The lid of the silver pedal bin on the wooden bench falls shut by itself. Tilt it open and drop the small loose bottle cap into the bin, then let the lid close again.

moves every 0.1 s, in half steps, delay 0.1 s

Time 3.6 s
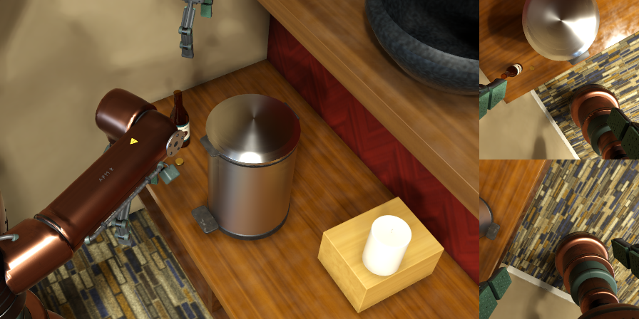C550 R461753432500600500476500403138e420690354 L484730538500600500477500403138e397664558

hold
R500504500 L500502500
R500514500e504524498 L500512500e502514500
R500528500e508544496 L500528498e502530502
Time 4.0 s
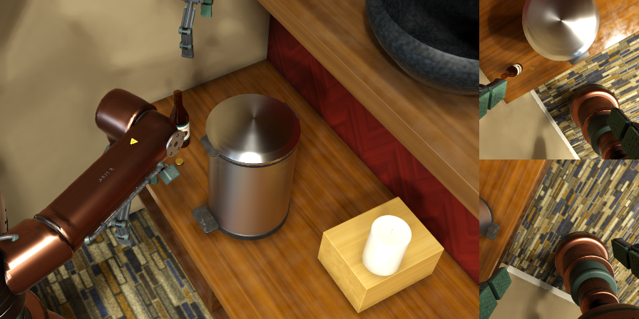C550 R461753432500600500476500403138e420690354 L484730538500600500477500403138e397664558

R500544498e512564495 L500546498e504548504
R500558498e514574495 L502560498e504558506
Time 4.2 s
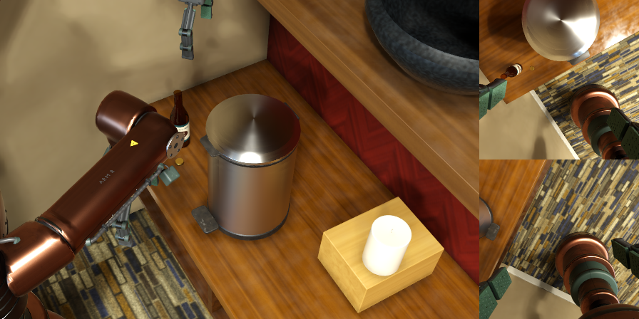C550 R461755432500600500476500403138e421693354 L484732538500600500477500403138e397666558

R500570498e516582493 L502570500e506564508
R500568500e516578495 L500568500e506566510
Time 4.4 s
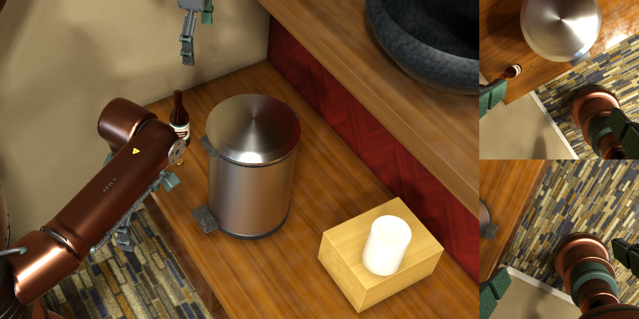C550 R461759431500600500477500403138e422698354 L484737538500600500477500403138e397670559

R500564500e514572495 L500562500e506566510
R500558500e514568495 L500556498e506564510
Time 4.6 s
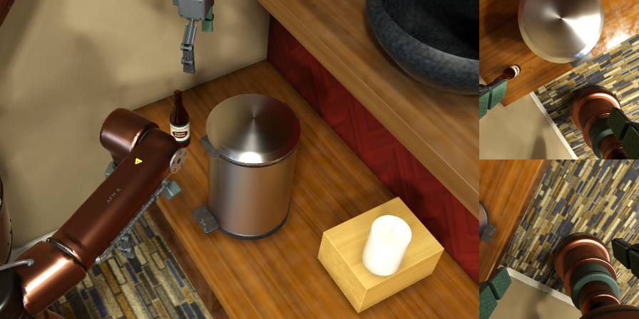C550 R461764431500600500476500403138e423705353 L484741538500600500477500403138e397676559

R500554498e514564495 L498552500e506562508
R500552498e514564495 L498554498e506564510
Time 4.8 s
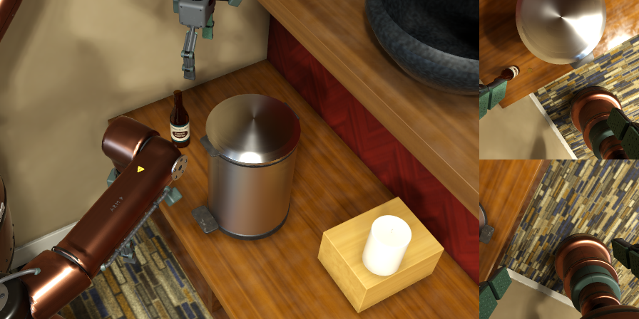C550 R461770432500600500477500403138e425711353 L485747538500600500477500403138e398681560

R500554500e514562495 L498554500e506566510
R500558500e516566495 L500556500e508570510
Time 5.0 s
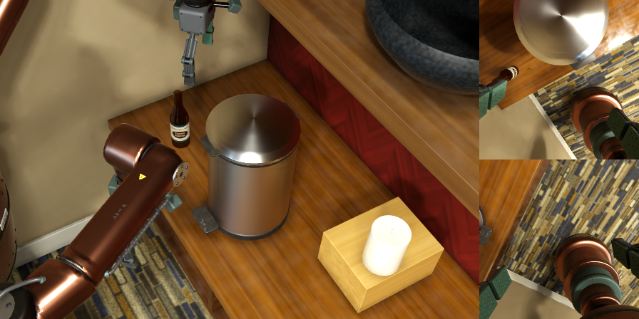C550 R461773431500600500476500403138e426716352 L485751538500600500477500403138e398686561

R500558500e516568495 L500558500e507572512
R500556500e518568495 L500558500e507574512
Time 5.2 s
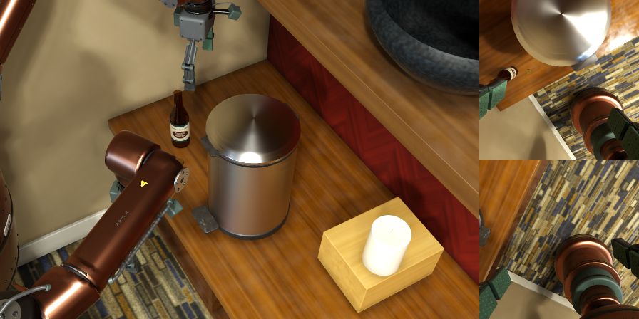C550 R461779432500600500477500403138e427721352 L485756538500600500477500403138e398692562

R498556500e518568495 L498556500e507576514
R496554500e518568495 L498554500e507580516
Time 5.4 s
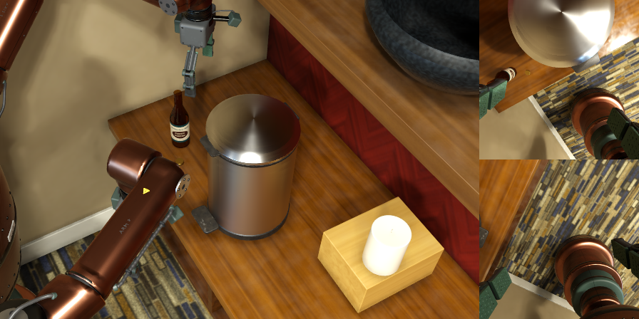C550 R461784431500600500476500403138e428727351 L485761538500600500477500403138e399698563

R496548500e518566495 L496548500e507580516
R498536500e516556497 L498536500e507570514
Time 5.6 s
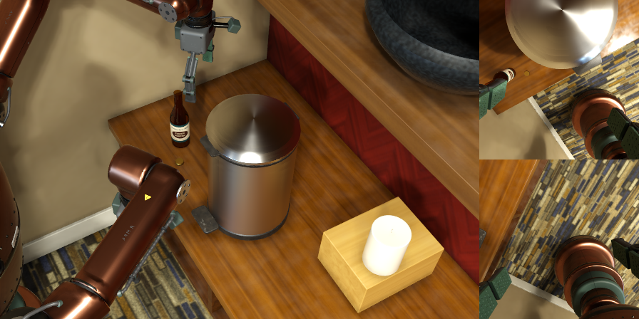C550 R461788431500600500477500403138e430732351 L484766538500600500477500403138e399704565

R498520500e512538499 L496520500e504544508
hold
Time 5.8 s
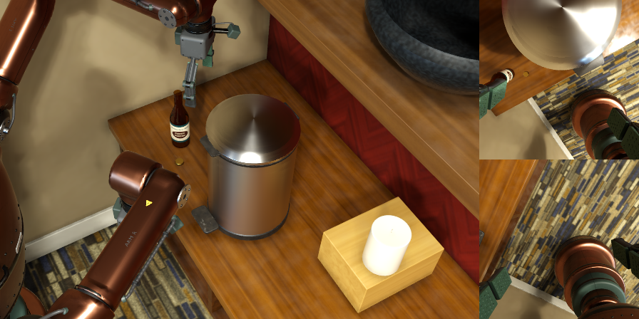C550 R461792432500600500476500403138e431737350 L484769538500600500477500403138e399711566

hold
hold
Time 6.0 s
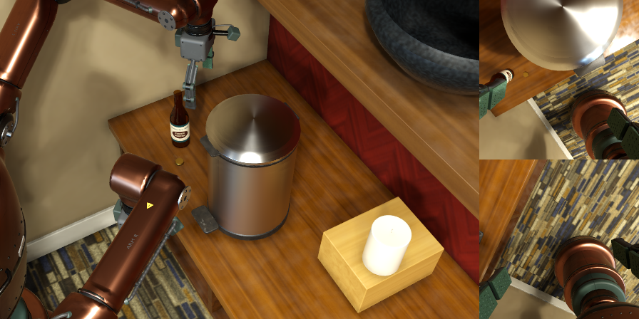C550 R461793432500600500477500403138e432739350 L484770538500600500477500403138e399713567

hold
R502504506502498496496 L498502506504498500500
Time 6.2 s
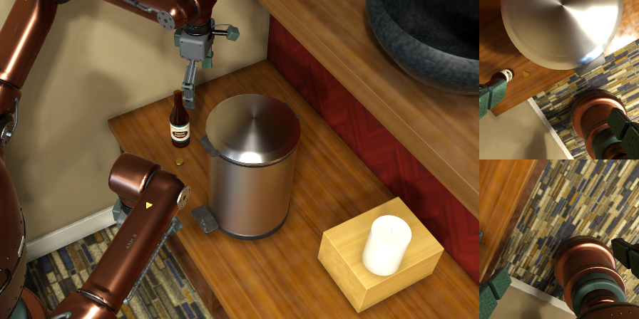C550 R460792432500600500477500403138e432739350 L484770538500600500477500403138e399713567

R501506516504494492486 L495500512510496500496
R505508530509486484500 L493498526520490501500
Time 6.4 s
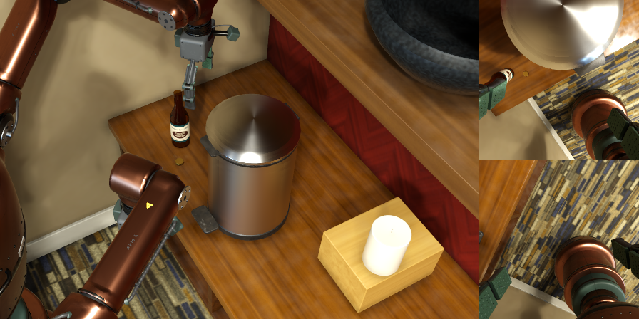C550 R461793432500600500477500403137e432739350 L484770538500600500477500403138e399713567

R506512544511480478480 L490498538528486503493
R509516556515474471500 L490500552536482504500
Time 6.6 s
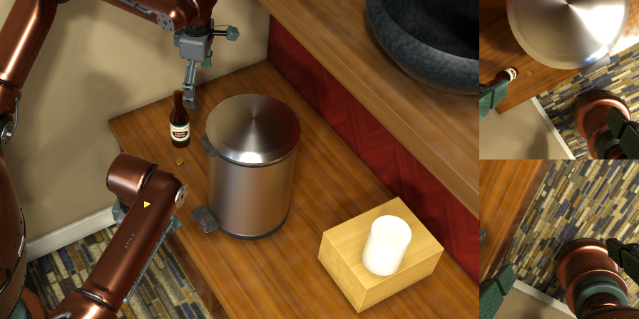C550 R461793434504600502479503402125e432740350 L484770540500600504479504402134e399712566

R511518567516472467480 L485500559542480504494
R513520571518470465500 L483500567544478504500
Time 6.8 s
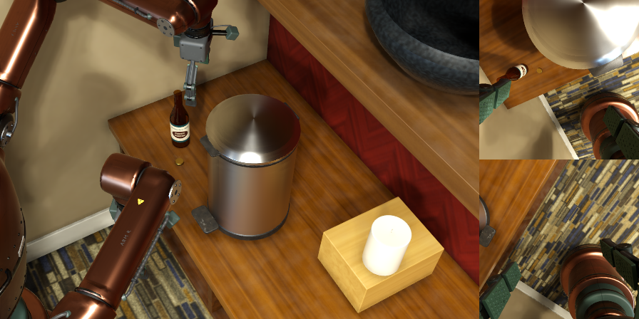C550 R462795438510599506486507401112e432740351 L483770544498599513483513402130e399710565

R513520573520470465481 L481502575546478504491
R513518573520468465500 L474512587544478504500
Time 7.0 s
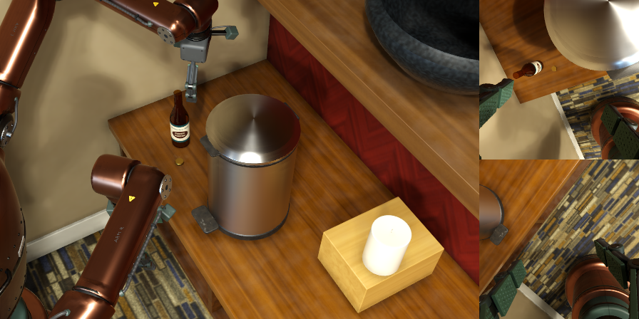C550 R463796444519597512495513401100e433741351 L482770549496597525489524404125e400708563

R511518573520468463480 L470526597542478502487
R511518573520468463500 L462556594530480499500e483526529
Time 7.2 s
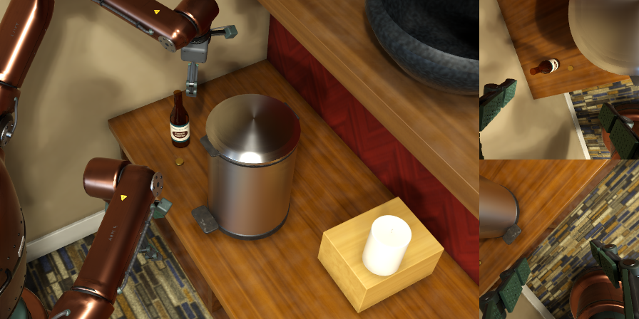C550 R464798449527594519505518402088e433743351 L480771556493593537495536407118e400706561

R511518573520468463480 L456586584518484497485e472532539
R513518573520470465500 L455612556506488494500e468532539
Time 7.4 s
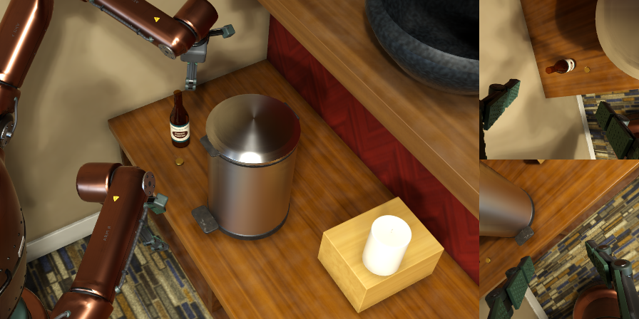C550 R465799455535590526516522404076e433745352 L477774564490589545500545411109e399708563

R513518573520470465481 L455628530500490494486e473522529
R513520573520468465500 L457636512494492494500e479512517
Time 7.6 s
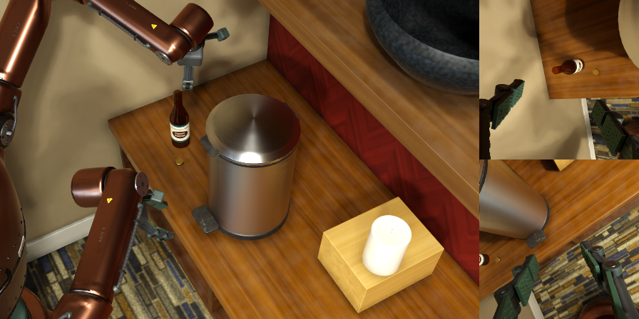C550 R466801461541585534527525407063e434748352 L474782570490588547504548412100e396711567

R513518571520468463479 L458642502488494493486
R513518571520468463500 L460644498484496493500
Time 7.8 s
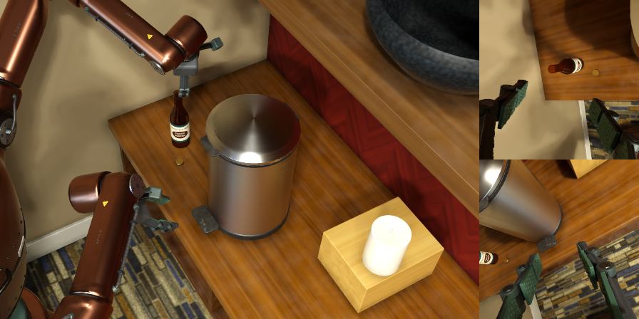C550 R467803467546578542537526411052e434751352 L470793571490588546507547412091e395712568

R515518571520470463483 L460642498480496493486
R515518571518470463500 L464642498478498493500
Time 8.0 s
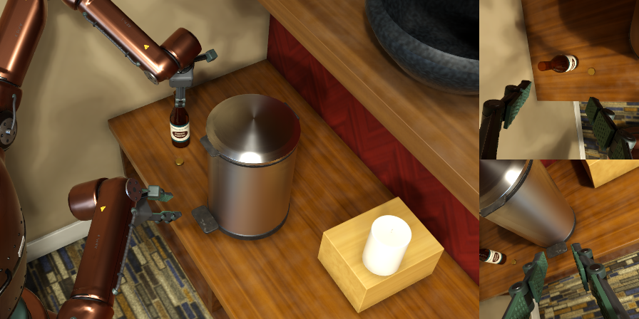C550 R469804473549571550548526416039e434754353 L467805571491590543509544411082e394713569

R517518571518468463479 L468642503474498493486
R517518571518468463500 L472644505472498491500
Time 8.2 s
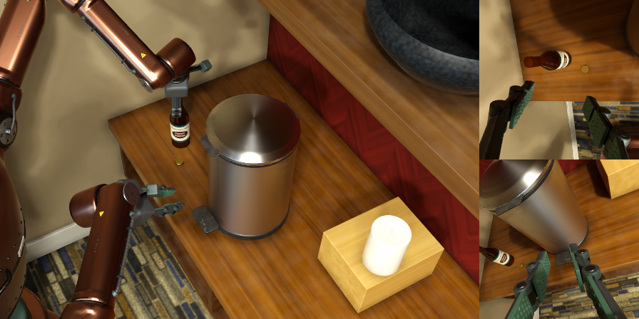C550 R470806479552563558557525422028e435758353 L464817571492592538511539408073e393714570

R519518569520468465480 L478644507470500491486
R521518569520470465500 L483646511468500493500
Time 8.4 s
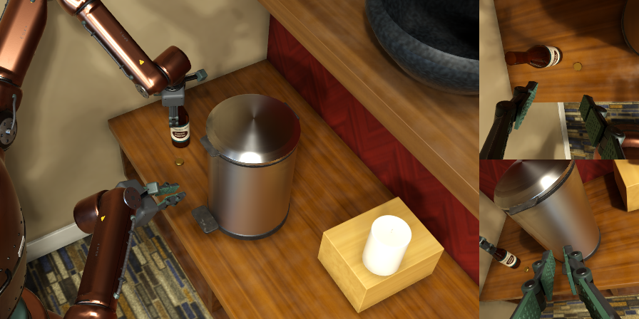C550 R471807485552555565566522429014e435763355 L462828572494595531512531406065e394716571

R523518567520470463500 L489646514466500492491
R523520567520470463500 L499646520464500492500
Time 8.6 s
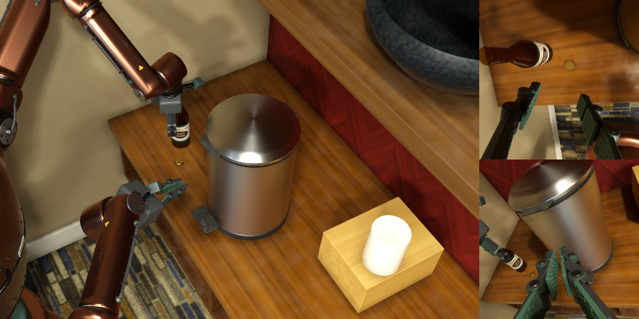C550 R473808491551546573574519436003e435767356 L460840573496597523513523404056e395720573

R525518567520468463500e495564528 L507642524466502492500
R527516561518470465500e493562532 L513632527474502495500
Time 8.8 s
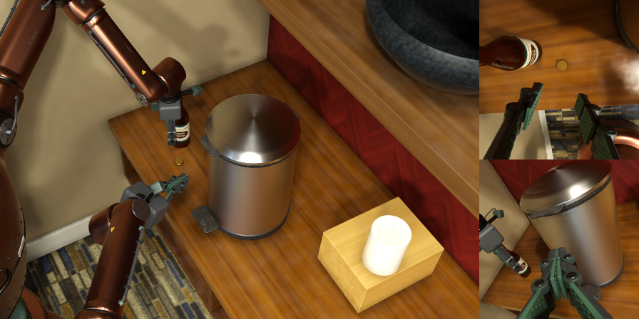C550 R475810496549537579581514443000e435772358 L460852574497599513513513402052e396727576

R528516555515474469500e494554534 L519618529482502495500
R524514541513480475500e495542530 L519594525
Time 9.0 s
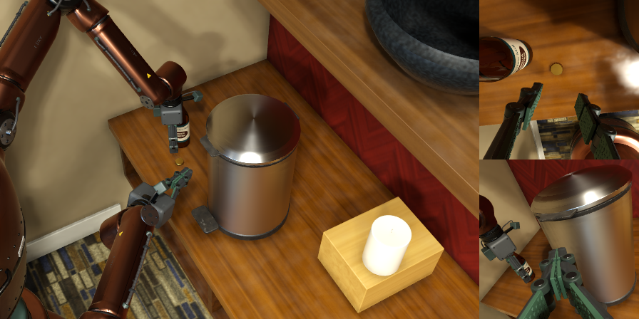C550 R476811502545528585587509451000e434777360 L461864576499600504513504401052e397735579

R517508529511486482500e497528524 L515566519
R509504514507492488500e497516514 L510538510
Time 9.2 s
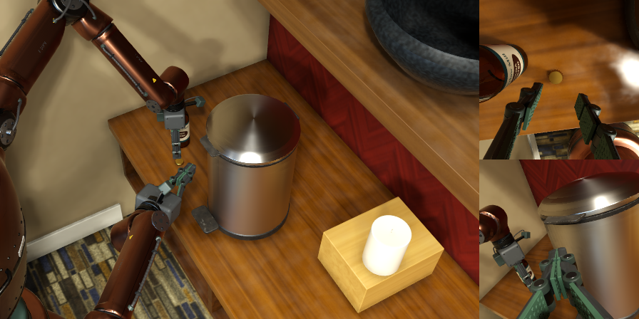C550 R479812506541522589590503458000e434780363 L463872578499600500512500401052e398744581

Re498508508
hold
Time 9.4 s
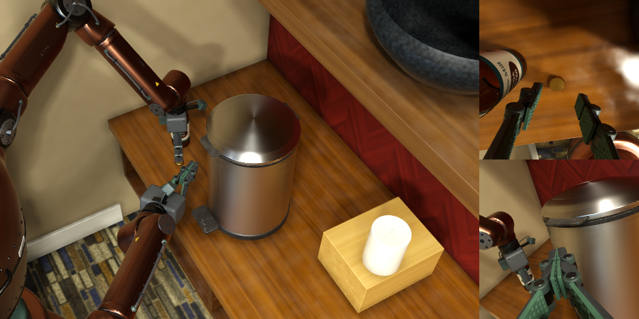C550 R480813508539518590592501460000e434782365 L464876580500600500512500401052e399748582

R502500500
hold
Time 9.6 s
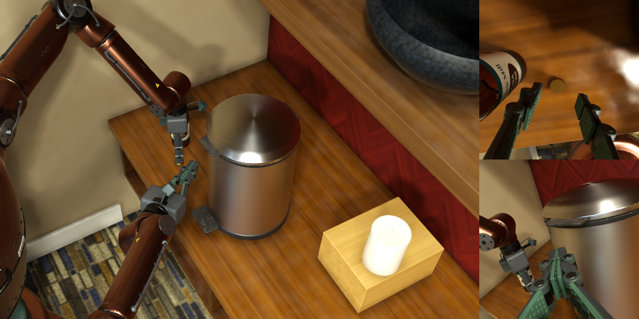C550 R480813508539517591592500461000e433782365 L464877580500600500512500401052e399749582

hold
L500508502
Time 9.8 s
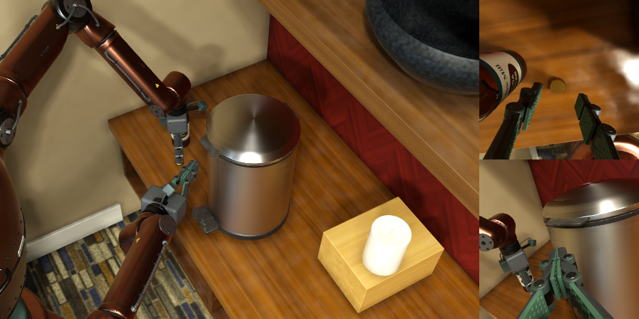C550 R480813508539517591592500461000e433782365 L464877580500600500512500401052e399749582

L498518502500500500496
L498534502
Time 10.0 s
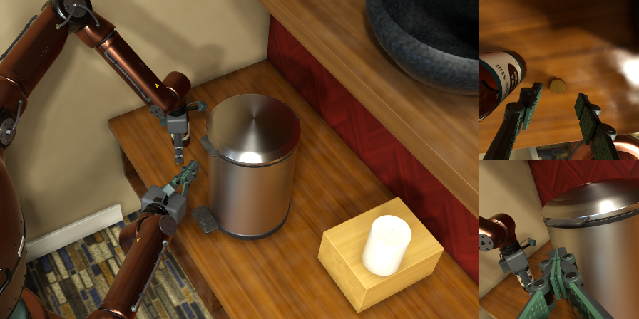C550 R480813508539517591592500461000e433782365 L464877580500600500512500401052e399750582

L498544502500500500496
L498544502
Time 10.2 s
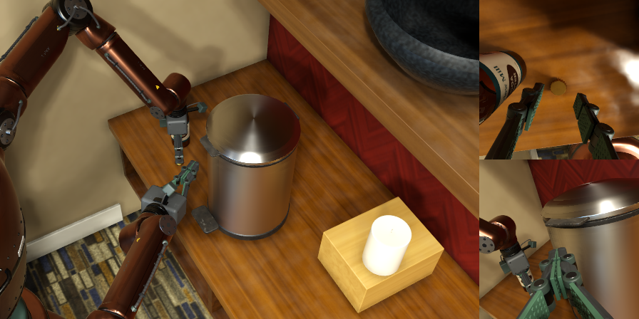C550 R480813508539517591592500461000e433782365 L464880580500600500512500401048e399752582

L498538502
L498530500
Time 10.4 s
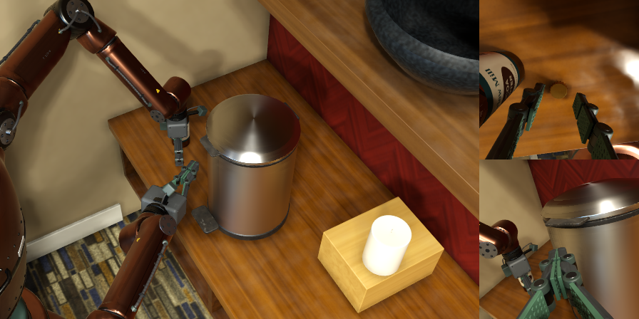C550 R480813508539517591592500461000e434782365 L464884580500600500512500401046e399755583

L498524500
hold
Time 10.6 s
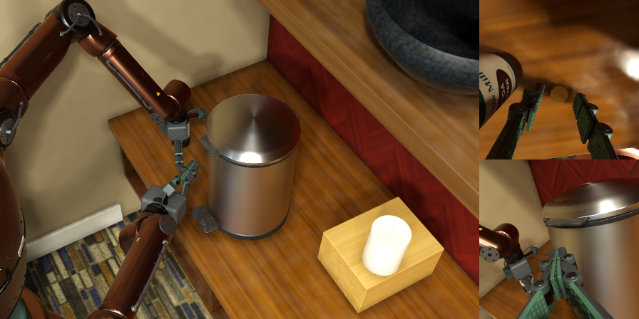C550 R480813508539517591592500461000e434782365 L464886580500600500512500401046e399758583

L500506500500500500497
L500500500500500500497
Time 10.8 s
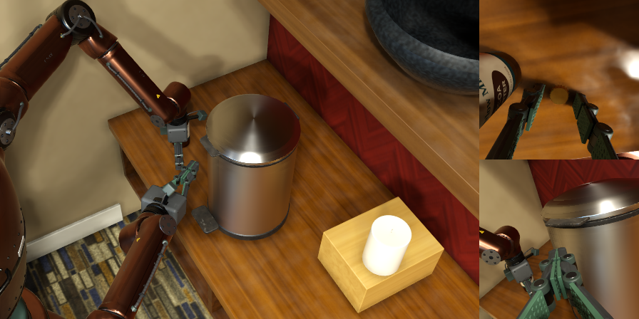C550 R480813508539517591592500461000e434782365 L464888580500600500512500401046e399759583

L500500500500500500467
hold
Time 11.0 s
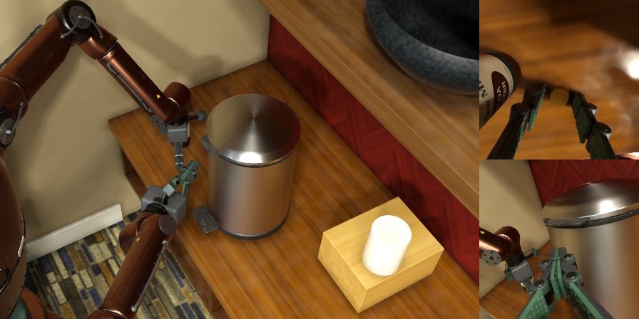C550 R480813508539517591592500461000e434782365 L464888581500600500512500401043e399760583

hold
L498500498
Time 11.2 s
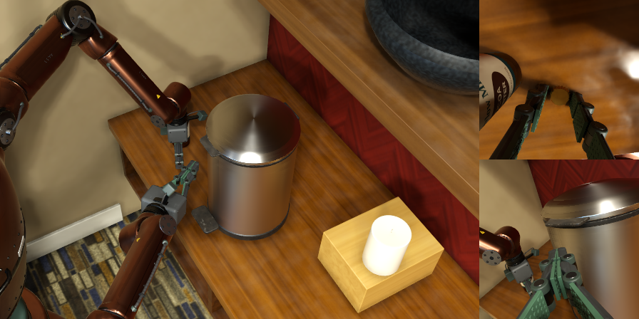C550 R480813508539517591592500461000e433782365 L464888581500600500512500401032e399760583

hold
hold
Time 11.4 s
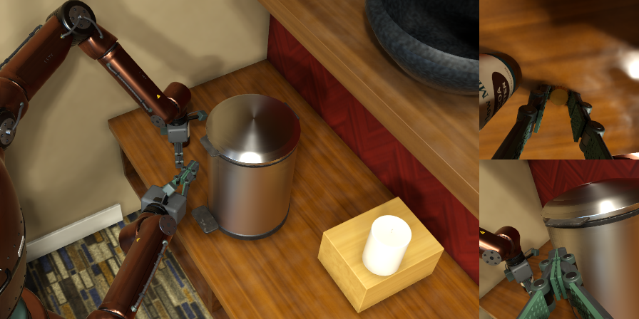C550 R480813508539517591592500461000e433782365 L464888581500600500512500401031e399760583

R500498500 L498498498
R510498506e504494510 L498486500
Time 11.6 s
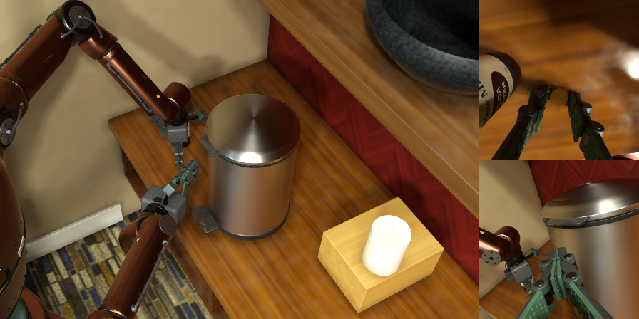C550 R480813508539517591592500461000e433782365 L464888581500600500512500401030e399760583

R523498513e507484522 L500470500
R539494524500498500500e512464543 L502440498
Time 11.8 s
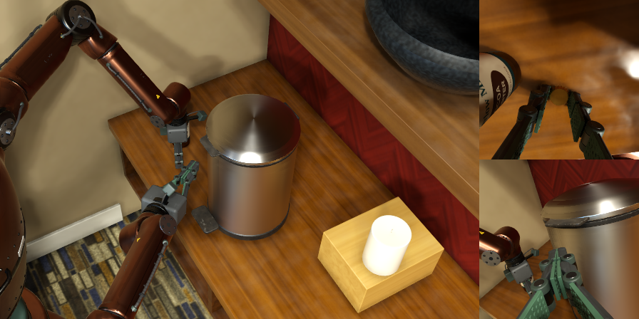C550 R480813508539517591592500461000e434782365 L463888580500600500512500401030e399759583

R549490530 L504414496
R543476524 L506388492498500498500
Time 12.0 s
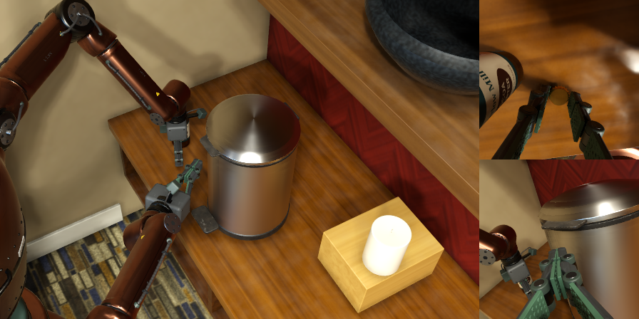C550 R483813510538517591592500461000e434780368 L464885580500600500512500401030e399756583

R527462515 L511374486496502494500
R516444507 L515366481496502490500
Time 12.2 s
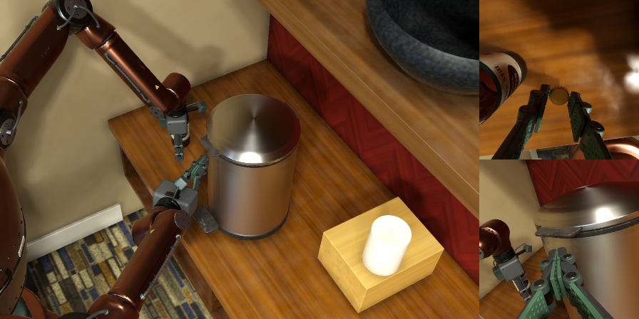C550 R487812513538517591592500462000e436775373 L464876580501600500512500401030e398748582

R514426507 L519362475495504488500
R520404511 L521362473495504486500
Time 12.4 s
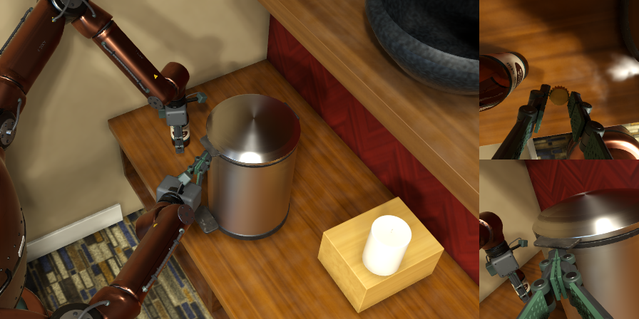C550 R489808513538517591592500462000e436771374 L465866579503600499512499401030e397738580

R529386517 L521362473493504486500
R539376524 L521362473493504486500
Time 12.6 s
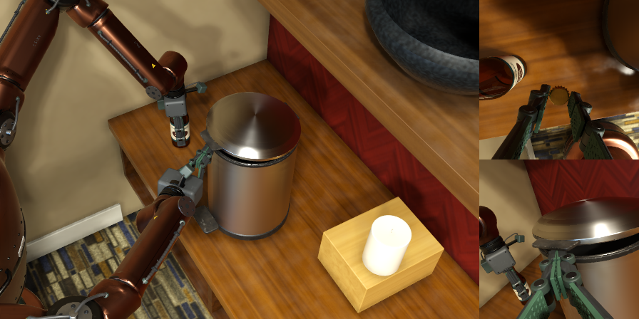C550 R490801514538517591592500462000e437764375 L467855577507600498511497401030e396728576

R547372530 L523362471493504486500
R556374535 L523362471495504486500
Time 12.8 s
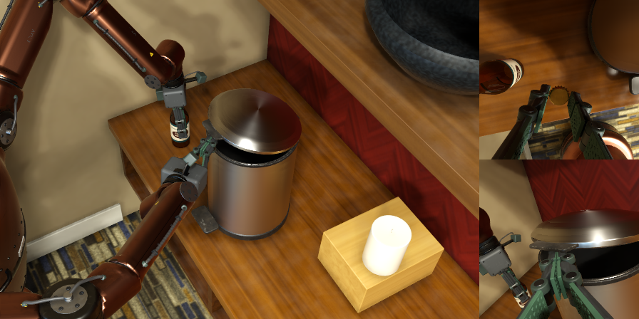C550 R493792516538517591592500462000e437753378 L469844575512599496509495401030e394718573

R564378539 L523362471495506486500
R574386545 L525364471495506486500
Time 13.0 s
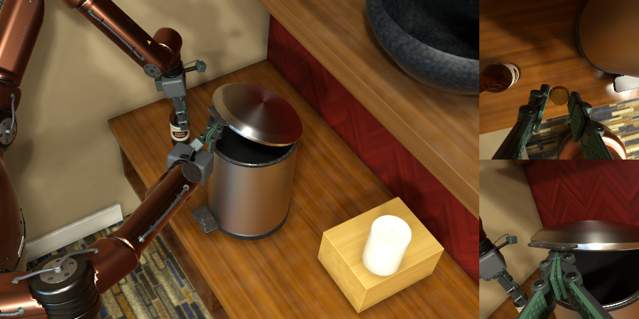C550 R497782518537517591593500462000e435740385 L471832572516599495508493401030e391711569

R582394550 L530368467493506486500
R584408550 L538372462493506484500
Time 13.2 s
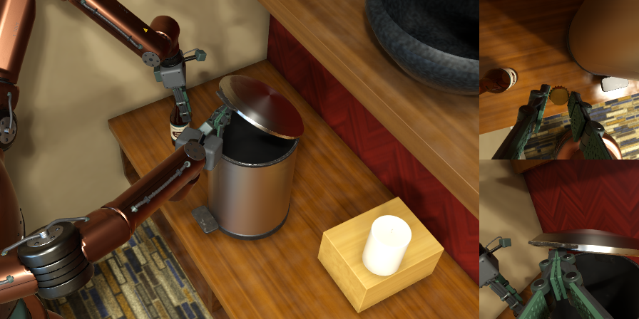C550 R502772521537516591593500462000e431730394 L472821570520598493506492401030e386706566

R580422550 L546378454491506482500
R564442541 L559388441491506480500
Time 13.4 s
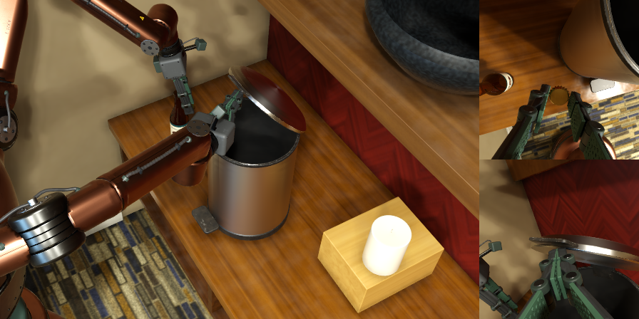C550 R509763525537517591593500463000e426726405 L475811567524597491504490401030e382702564

R547460532 L569402429491506476500
R525478519 L580422418491506472500
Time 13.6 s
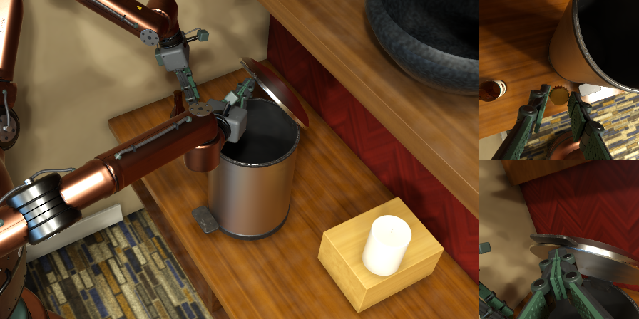C550 R513759528537517591593500463000e423728416 L478803564528595489503488401030e379701564

L586442410491506470500e514504503
R504496502 L586466410491506470500e526508503
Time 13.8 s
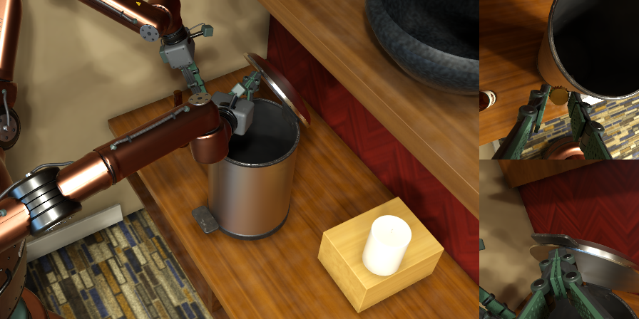C550 R517756531537518591593500462000e421733422 L485794557536592486500485401030e378701564

L582486416491506474500e536512504
L565498433493504480500
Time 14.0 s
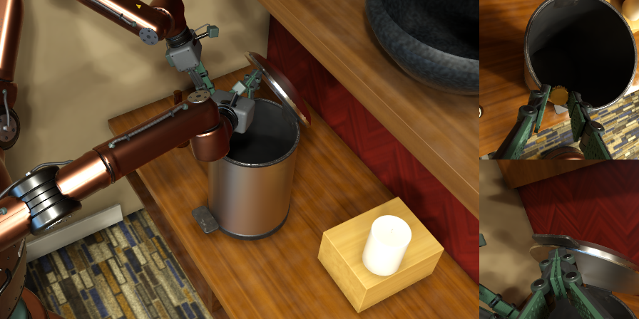C550 R518755531537517591592500462000e421733423 L493791549543589484497483401030e380701564

L548502450495504484500
L527502471496502490500
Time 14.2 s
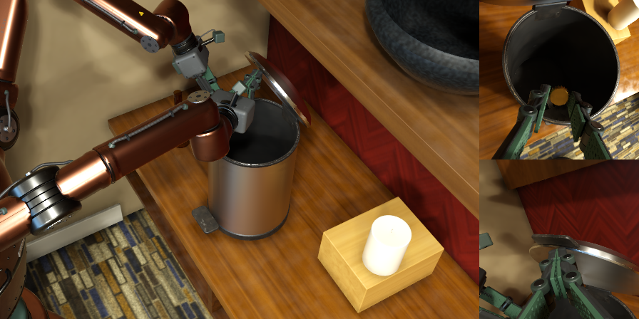C550 R518755531538517591592500462000e421733423 L499790543548586481494482402030e383703564

L513502485
hold
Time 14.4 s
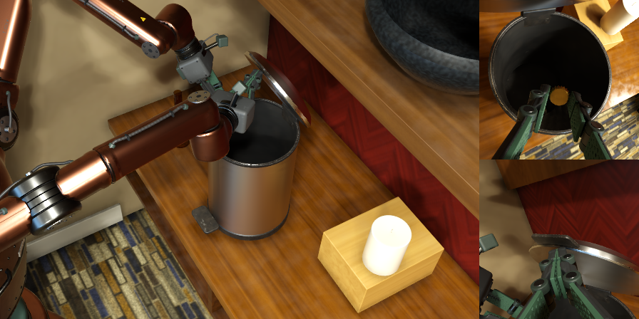C550 R518755531538517591592500462000e421733423 L502791540550584480493481402030e385703564

hold
hold
